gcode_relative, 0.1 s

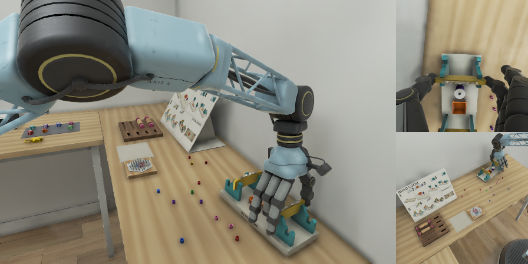R 798 -395 89, -1 -18 -98, -99 11 -1, 106, tips 0 -69 176, 30 95 176, 0 60 178, -30 96 176. Base. Camera 283 -665 529, 56 73 -40, 80 -61 2

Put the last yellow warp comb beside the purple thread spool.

G91 G1 X0.1 Y0.0 Z1.3 A0.0 B0.0 C0.0 S105.6
M100 (middle) 0.0 1.3 1.0
